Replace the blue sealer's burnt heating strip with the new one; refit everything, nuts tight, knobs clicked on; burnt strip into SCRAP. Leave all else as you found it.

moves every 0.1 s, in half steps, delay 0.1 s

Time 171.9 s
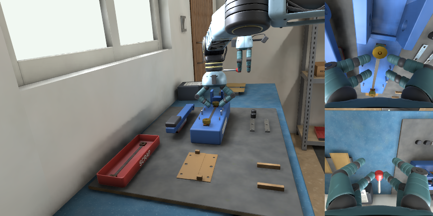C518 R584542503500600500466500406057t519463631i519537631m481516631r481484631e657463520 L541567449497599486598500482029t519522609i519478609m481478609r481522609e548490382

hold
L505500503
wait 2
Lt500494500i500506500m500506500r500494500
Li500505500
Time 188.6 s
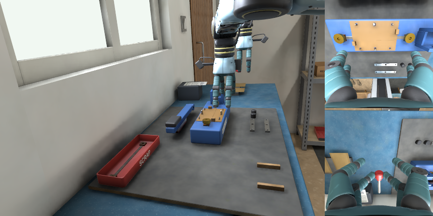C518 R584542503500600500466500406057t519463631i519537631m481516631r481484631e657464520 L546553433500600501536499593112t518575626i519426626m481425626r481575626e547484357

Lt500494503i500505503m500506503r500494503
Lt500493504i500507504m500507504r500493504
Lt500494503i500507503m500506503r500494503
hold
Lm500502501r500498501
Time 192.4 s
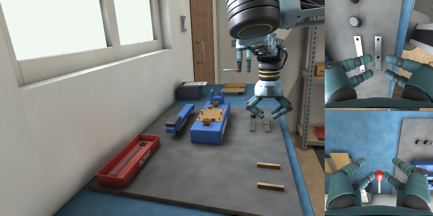C518 R584542503500600500466500406057t519463631i519537631m481516631r481484631e657463520 L579574430500600500594500465022t518519609i519481609m481481609r481519609e546491368

L502500500
L502508500
L502522500
L502534500
L502540500
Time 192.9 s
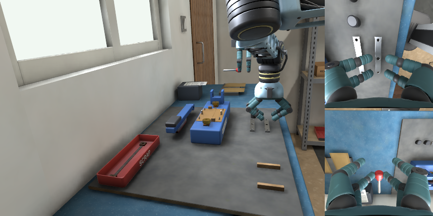C518 R584542503500600500466500406057t519463631i519537631m481516631r481484631e657463520 L579576430500600500594500466022t518519609i519481609m481481609r481519609e546492368

L502536500
hold
hold
hold
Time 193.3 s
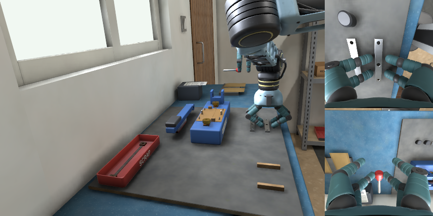C518 R584542503500600500466500406057t519463631i519537631m481516631r481484631e657463520 L579581430500600500594500466022t518519609i519481609m481481609r481519609e546495369

hold
Lt500495501i500505500m500505500r500495500
hold
Lt500495500i500505500m500505500r500495500
Lt500495500i500505500m500505500r500495500
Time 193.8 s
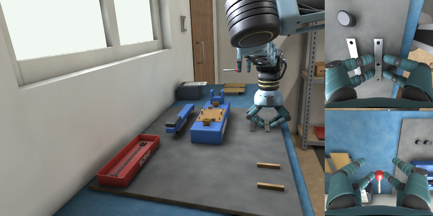C518 R584542503500600500466500406057t519463631i519537631m481516631r481484631e657463520 L579581430500600500594500466014t518515610i519485609m481485609r481515609e546495369

Lt500495500i500505500m500505500r500495500
Lt500495500i500505500m500505500r500495500
Lt500499500i500501500m500501500r500499500
Lt500499498i500503498m500502498r500498498
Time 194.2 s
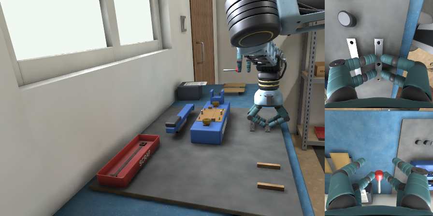C518 R584542503500600500466500406057t519463631i519537631m481516631r481484631e657463520 L579581430500600500594500466005t518510610i519489610m481489609r481510609e546495369

Lt500497498i500505497m500505497r500495497
Lt500496498i500506497m500506497r500495497
Lt500496498i500506497m500506497r500494497
Lt500495497i500507496m500507496r500494496
Li500507495m500507495r500493495
L504500499
L504498499
L504496501
L502492501
L502490501
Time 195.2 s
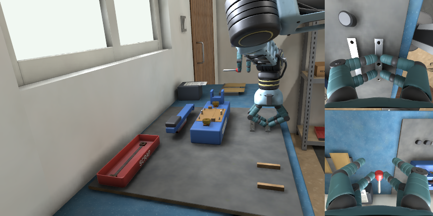C518 R584542503500600500466500406057t519463631i519537631m481516631r481484631e657463520 L579580430500600500594500466004t518510609i519490609m481490609r481510609e546495369

L492480500
L470464503
L444450505
L421446507
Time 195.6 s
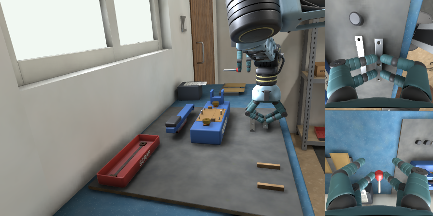C518 R584542503500600500466500406057t519463631i519537631m481516631r481484631e657463520 L576576430500600500594500466004t518510609i519490609m481490609r481510609e546493367

L407448506
L402452505
L401452506500500500500
L401452508
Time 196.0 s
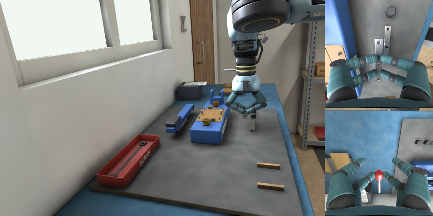C518 R584542503500600500466500406057t519463631i519537631m481516631r481484631e657463520 L560567431500600500594500466004t518510609i519490609m481490609r481510609e546488360

L409464508
L429488505e500498508
L453506503e500500508
L478508501
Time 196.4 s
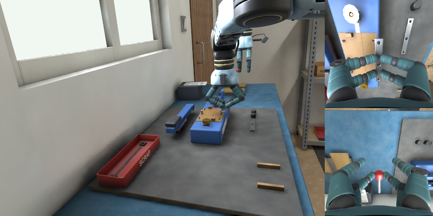C518 R584542503500600500466500406057t519463631i519537631m481516631r481484631e657463520 L544562432501600500594499466004t518510609i519490609m481490609r481510609e546486358

L494504501
hold
hold
hold
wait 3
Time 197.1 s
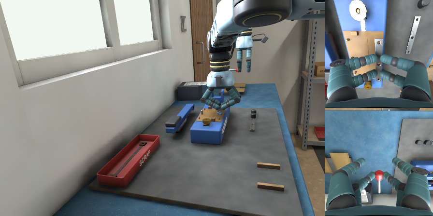C518 R584542503500600500466500406057t519463631i519537631m481516631r481484631e657464520 L542563432500600500594500466004t518510609i519490609m481490609r481510609e546486358

hold
L506508499
L506518499
L506524499
L504524499
L504518501
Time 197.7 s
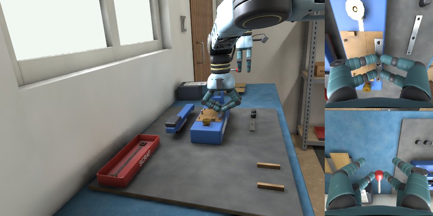C518 R584542503500600500466500406057t519463631i519537631m481516631r481484631e657464520 L542565432500600500594500466004t518510609i519490609m481490609r481510609e546487359

hold
hold
hold
Lt500496498i500505497m500506497r500495497
Lt500499499i500502499m500502499r500498499
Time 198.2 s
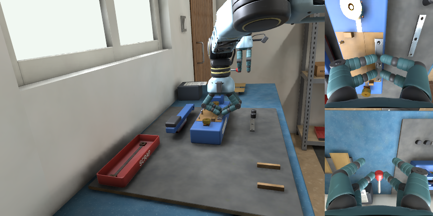C518 R584542503500600500466500406057t519463631i519537631m481516631r481484631e657464520 L542568432500600500594500466004t519510609i519490609m481490609r481510609e546488359

Lt500501500i500499500m500499500r500501500
Lt500504500i500497500m500497500r500504500
Lt500506500i500494500m500494500r500506500
Lt500508500i500492500m500492500r500508500
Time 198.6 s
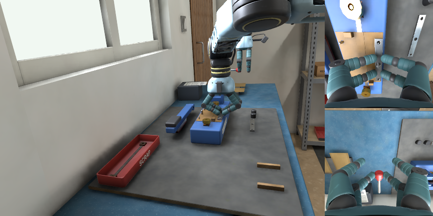C518 R584542503500600500466500406057t519463631i519537631m481516631r481484631e657464520 L542568432500600500594500466008t519512609i519488609m481488609r481512609e546488359

L502500500
hold
hold
hold
L506496501
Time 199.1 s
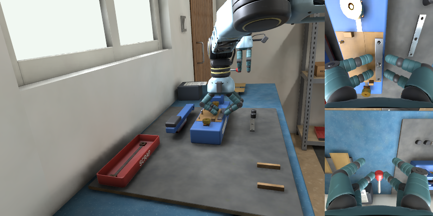C518 R584542503500600500466500406057t519463631i519537631m481516631r481484631e657464520 L542568432500600500594500466022t518519609i519481609m481481609r481519609e546488359

L515476501
L531458501
L561476504
L590508505
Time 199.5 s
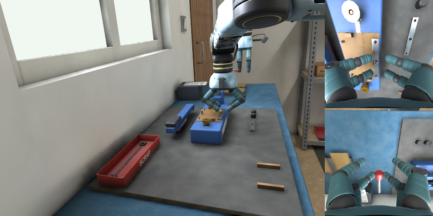C518 R584542503500600500466500406057t519463631i519537631m481516631r481484631e657464520 L545563432500600500594500466022t518519609i519481609m481481609r481519609e546487358

L607540507
L609552506
L592558504
L568556502
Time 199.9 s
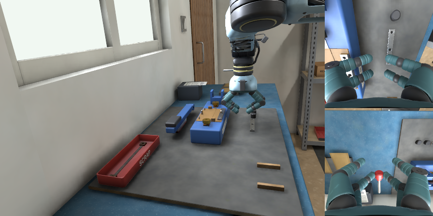C518 R584542503500600500466500406057t519463631i519537631m481516631r481484631e657464520 L562570433500600500594500466022t518519609i519481609m481481609r481519609e546488363

L541538500
hold
L508506500
hold
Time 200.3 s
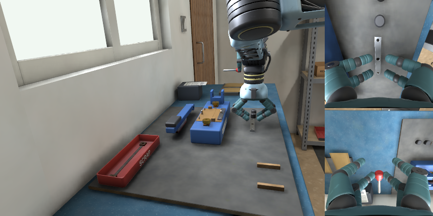C518 R584542503500600500466500406057t519463631i519537631m481516631r481484631e657464520 L569576434500600500594500466022t518519609i519481609m481481609r481519609e546492367

hold
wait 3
L500498502
hold
hold
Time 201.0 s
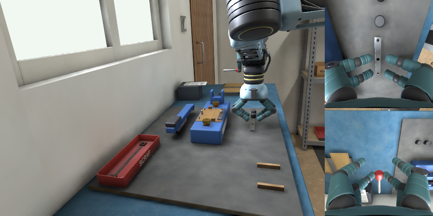C518 R584542503500600500466500406057t519463631i519537631m481516631r481484631e657464520 L569576434500600500594500466022t518519609i519481609m481481609r481519609e546492367

L504500499
hold
hold
L502522500
L502540500e501514512
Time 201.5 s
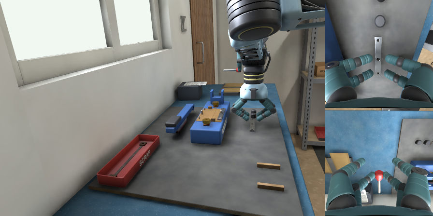C518 R584542503500600500466500406057t519463631i519537631m481516631r481484631e657464520 L569576434500600500594500466022t518519609i519481609m481481609r481519609e546492367

L502538500e501512512
Le502510508
Re487504497
Le500504500
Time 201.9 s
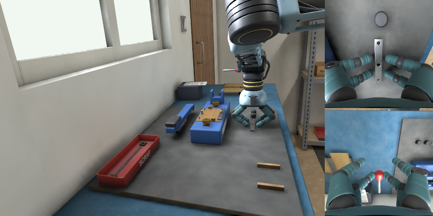C518 R584542504500600500466500406057t519463631i519537631m481516631r481484631e657463520 L569581434500600500594500466022t518519609i519481609m481481609r481519609e546494368

hold
hold
hold
Lt500495500i500505500m500505500r500495500
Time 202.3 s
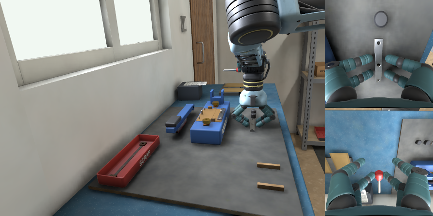C518 R584542503500600500466500406057t519463631i519537631m481516631r481484631e657464520 L568581434500600500594500466022t518519609i519481609m481481609r481519609e546494368

hold
Lt500495500i500505500m500505500r500495500
Lt500495500i500505500m500505500r500495500
Lt500495500i500505500m500505500r500495500
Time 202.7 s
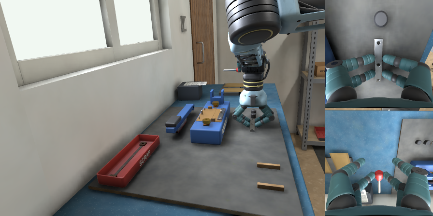C518 R584542503500600500466500406057t519463631i519537631m481516631r481484631e657464520 L568581434500600500594500466012t519514609i519486609m481486609r481514609e546494368

Lt500495500i500505500m500505500r500495500
Lt500500499i500501500m500501500r500499500
Lt500499498i500503497m500503497r500498498
Lt500497498i500505497m500505497r500496497
Lt500496498i500506497m500505497r500495497
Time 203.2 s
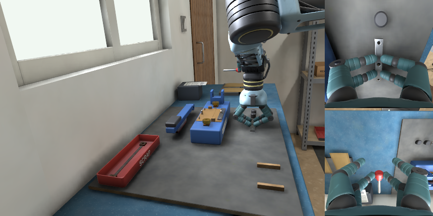C518 R584542503500600500466500406057t519463631i519537631m481516631r481484631e657464520 L568581434500600500594500466005t518510608i519490608m481490608r481510608e546494368

Li500506497m500506497r500494497
L504500499t500495498i500507496m500506496
L504498499m500507496r500493496
L502496500t500495497i500507495
L502488500
L502462500
L500432502
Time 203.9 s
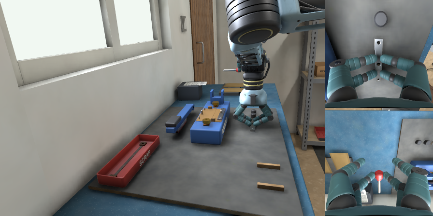C518 R584542503500600500466500406057t519463631i519537631m481516631r481484631e657464520 L568580434500600500594500466004t519510609i519489609m481490609r481510609e546493368

L486412503
L466412504
L434436506
L406462511
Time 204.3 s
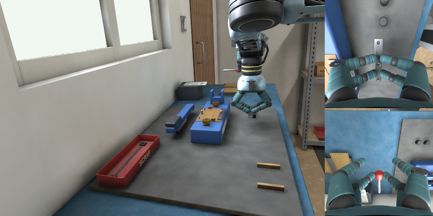C518 R584542503500600500466500406057t519463631i519537631m481516631r481484631e657464520 L566567434500600500594500466004t519510609i519489609m481490609r481510609e546487364

L390482512
L385490511
L385494511e499504515
L387496511
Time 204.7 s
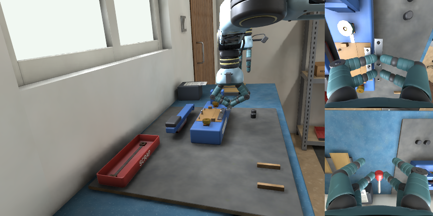C518 R584542503500600500466500406057t519463631i519537631m481516631r481484631e657464520 L548562436501600500594499466004t519510609i519489609m481490609r481510609e546486362

L403504509
L426510508
L456512505
hold
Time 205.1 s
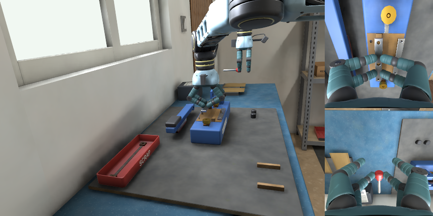C518 R584542503500600500466500406057t519463631i519537631m481516631r481484631e657463520 L530562437501600500594499466004t519510609i519489609m481490609r481510609e546487364

hold
hold
hold
L504508499
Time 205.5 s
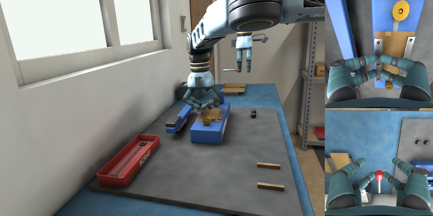C518 R584542503500600500466500406057t519463631i519537631m481516631r481484631e657463520 L527563437500600500594500466004t519510609i519489609m481490609r481510609e546488365

L504516499
L504522499
L504524501
L504518499
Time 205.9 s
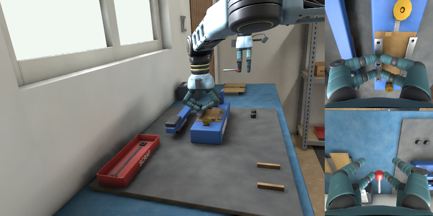C518 R584542503500600500466500406057t519463631i519537631m481516631r481484631e657464520 L527565437500600500594500466004t519510609i519489609m481490609r481510609e546489365

hold
hold
hold
Lt500497498i500506496m500506496r500495497
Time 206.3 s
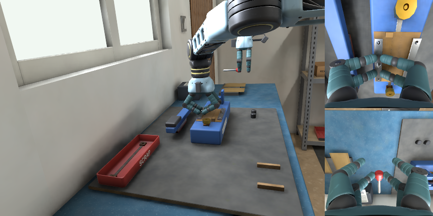C518 R584542503500600500466500406057t519463631i519537631m481516631r481484631e657464520 L527567437500600500594500466004t519510609i519489609m481490609r481510609e546490366

Lt500499499i500502499m500502499r500498499
Lt500501500i500499500m500499500r500501500
Lt500503500i500496500m500496500r500504500
L502500501500502500500t500506500i500494500m500494500r500506500
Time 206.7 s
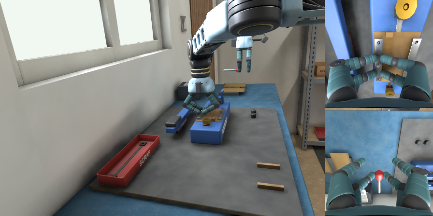C518 R584542503500600500466500406057t519463631i519537631m481516631r481484631e657464520 L527567437500600500594500466005t519510609i519489609m481489609r481510609e546490366

Lt500508500i500492500m500492500r500508500
hold
L504498499i500497500r500504500
hold
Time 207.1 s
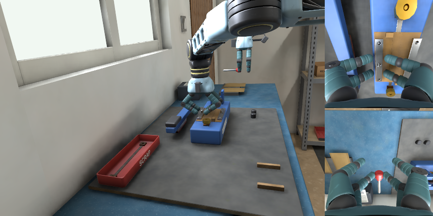C518 R584542503500600500466500406057t519463631i519537631m481516631r481484631e657464520 L527568438500600500594500465020t519518609i519482609m481482609r481518609e546490366

hold
L506498501
L515484503
L528464504
L541444507
